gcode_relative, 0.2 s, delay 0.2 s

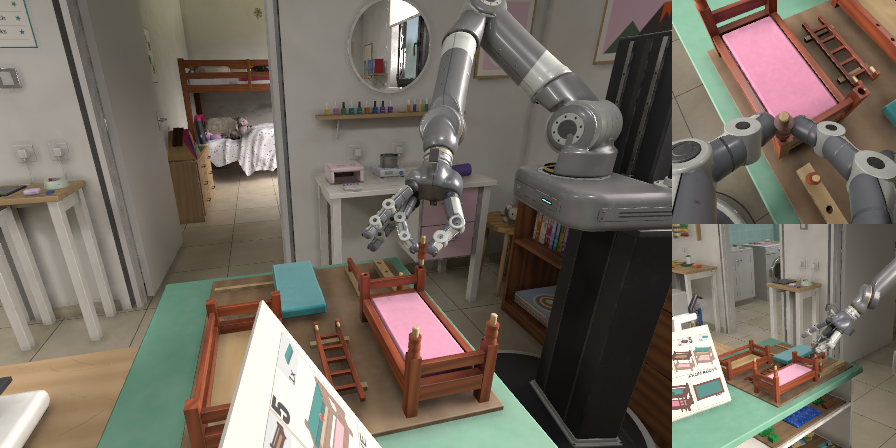R 468 222 156, 28 69 -67, 93 -38 0, 10, tips 0 -18 175, 30 99 175, 0 15 178, -30 100 175. Base. Camera 639 842 438, -1 -93 -36, -100 2 -2

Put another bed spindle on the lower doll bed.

G91 G1 X0.2 Y-0.2 Z-7.3 A0.0 B0.0 C0.0 S0.0
